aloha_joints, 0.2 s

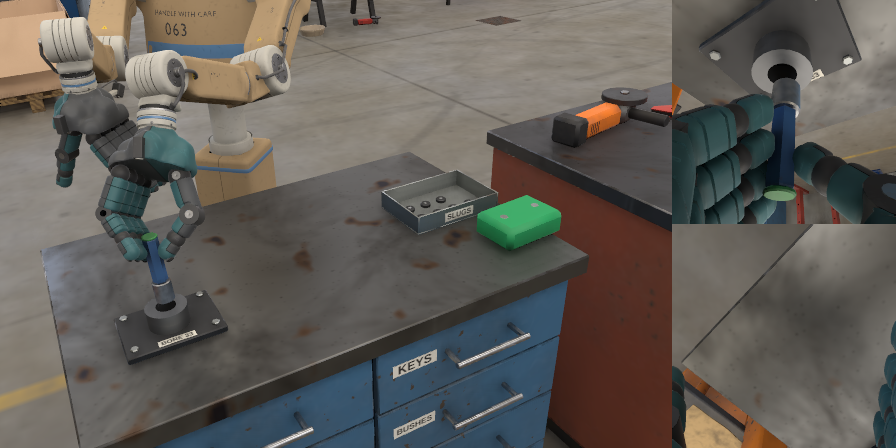R joints 68 -12 53 5 -115 -61, 619 53 1026, 0 0 -100, 0 100 0, 156, tips 0 -96 181, 43 93 184, 14 93 184, -14 93 184, -43 93 184. L joints 59 18 53 7 -79 -71, 827 297 1034, 54 13 -83, -23 97 0, 12, tips 0 20 179, 43 -18 183, 14 -18 183, -14 -18 183, -43 -18 183. Torso joints 570. Camera 1519 835 1514, -82 -29 -49, -30 95 -6
[1.032, 0.306, 0.930, 0.127, -1.374, -1.234, 0.08, 0.000, 0.020, 0.179, 0.043, -0.018, 0.183, 0.014, -0.018, 0.183, -0.014, -0.018, 0.183, -0.043, -0.018, 0.183, 1.184, -0.215, 0.924, 0.081, -2.002, -1.058, 1.00, 0.000, -0.096, 0.181, 0.043, 0.093, 0.184, 0.014, 0.093, 0.184, -0.014, 0.093, 0.184, -0.043, 0.093, 0.184, 0.570]

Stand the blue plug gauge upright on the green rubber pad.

[1.041, 0.308, 0.935, 0.128, -1.389, -1.233, 0.00, 0.000, 0.007, 0.174, 0.043, -0.013, 0.181, 0.014, -0.012, 0.181, -0.014, -0.012, 0.181, -0.043, -0.013, 0.181, 1.184, -0.215, 0.923, 0.081, -2.001, -1.058, 1.00, 0.000, -0.096, 0.181, 0.043, 0.093, 0.184, 0.014, 0.093, 0.184, -0.014, 0.093, 0.184, -0.043, 0.093, 0.184, 0.570]
